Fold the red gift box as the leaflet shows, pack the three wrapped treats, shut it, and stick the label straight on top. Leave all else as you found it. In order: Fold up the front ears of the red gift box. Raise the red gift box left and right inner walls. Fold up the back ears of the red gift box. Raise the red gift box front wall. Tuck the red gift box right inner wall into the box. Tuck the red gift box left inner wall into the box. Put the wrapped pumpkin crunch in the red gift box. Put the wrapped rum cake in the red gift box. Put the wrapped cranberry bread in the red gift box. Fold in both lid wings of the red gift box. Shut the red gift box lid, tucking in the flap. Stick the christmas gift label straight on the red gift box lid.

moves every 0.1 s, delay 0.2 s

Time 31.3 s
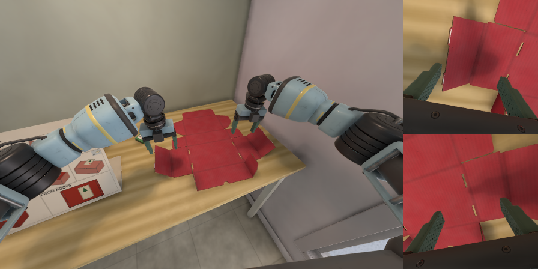C543 R549605367492600498598508518088e594552302 L461606342500600500597500525088e408561287

B522478511
R502502502 B527472514
B530470515
B529470515
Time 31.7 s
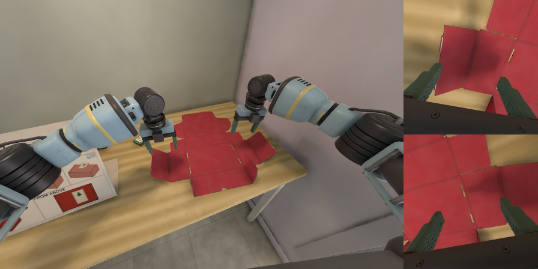C543 R549605367492600498598508518088e594552302 L461606342500600500597500525088e407561287

B525474513
B520480510
B512488506
hold
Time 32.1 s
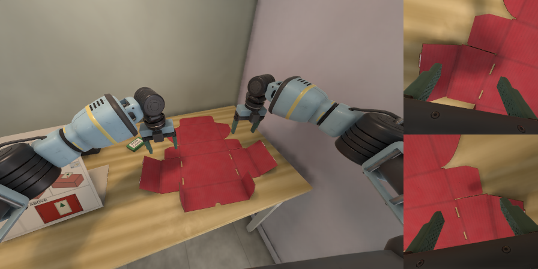C543 R549605367492600498598508518088e593552301 L461606341500600499597501525088e407561287

hold
hold
hold
hold
